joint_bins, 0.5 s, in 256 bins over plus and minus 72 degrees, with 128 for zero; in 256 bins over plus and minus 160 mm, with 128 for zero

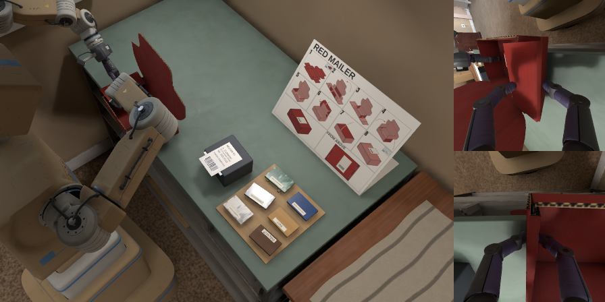R joints 106 -10 -112 82 -70 6 105, 408 -27 780, 15 -4 -99, 22 98 0, 3, tips 0 -8 145, 0 12 146. L joints 103 43 -119 76 -38 50 41, 466 219 834, -7 -71 -70, 14 69 -71, 44, tips 0 31 146, 0 -30 146. Torso joints 387. Base. Camera -7 -754 1985, 39 37 -84, 69 -73 0

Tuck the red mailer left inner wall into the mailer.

128 128 128 127 128 128 128 0 128 128 128 128 128 128 148 107 126 160 106 76 157 91 128 128 128 128 128 128 129 128 128 128
